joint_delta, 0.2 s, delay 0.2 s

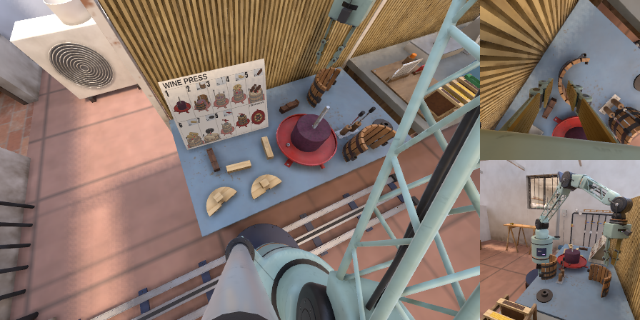R joints -31 46 73 0 61 26, 828 484 951, 0 0 -100, 10 -100 0, 40. Torso joints 37. Base. Head 45 66. Camera 22 252 1443, 29 29 -91, 70 -71 0

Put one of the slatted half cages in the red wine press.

R499506509500486501501 B500500500
